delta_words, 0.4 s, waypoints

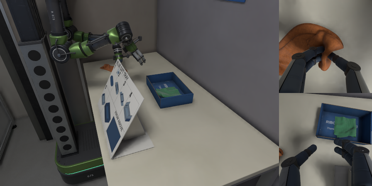R -12 423 1045, 47 87 15, 45 -9 -89, 42, tips 0 -30 145, 12 29 147, -12 29 146. L -174 595 1274, -3 99 10, 28 11 -95, 5, tips 0 11 144, 12 -11 146, -12 -11 146. Base. Camera 625, -2 53 85, 100 4 0

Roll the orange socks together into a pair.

R right 0 open 1t500500500i500500500m500501500 L right 17 up 12 near 15 tipnear 2 tipright 1 close 5t500488495i500510496m500510496 B500500500
